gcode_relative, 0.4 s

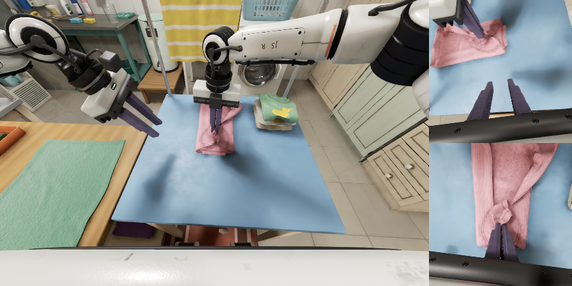R 504 -2 853, 0 4 -100, -15 -99 -4, 3. L 451 182 912, 12 -38 -92, -99 2 -14, 35. Base. Head 0 52. Camera 145 0 1228, 61 0 -79, 0 -100 0

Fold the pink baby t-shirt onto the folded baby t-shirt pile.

T1 G91 G1 X1.1 Y6.0 Z-13.0 A0.0 B0.1 C-1.2 S0.0
